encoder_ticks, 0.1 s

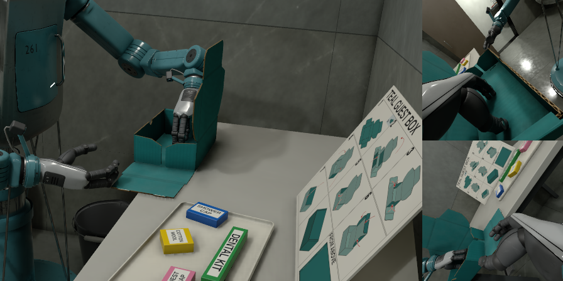R joints -26 23 3 118 107 -26 24, 377 -186 52, 36 93 11, 87 -29 -40, 49, tips 15 15 125, 21 79 126, 4 80 125. L joints 51 21 -44 85 71 -80 -51, 495 68 17, 1 0 -100, 1 100 0, 57, tips 15 -9 124, 22 -80 125, 4 -82 125. Torso joints 269. Camera 746 -1101 456, -14 93 -34, 98 17 7
1753,2314,2080,3391,3261,1753,2316,49,15,15,125,21,79,126,4,80,125,2631,2290,1547,3012,2859,1143,1469,57,15,-9,124,22,-80,125,4,-82,125,269

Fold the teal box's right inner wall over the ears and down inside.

1676,2325,2103,3418,3275,1780,2373,68,15,4,125,21,90,126,4,89,125,2622,2287,1538,2992,2847,1155,1455,58,15,-12,124,21,-85,126,4,-85,126,267
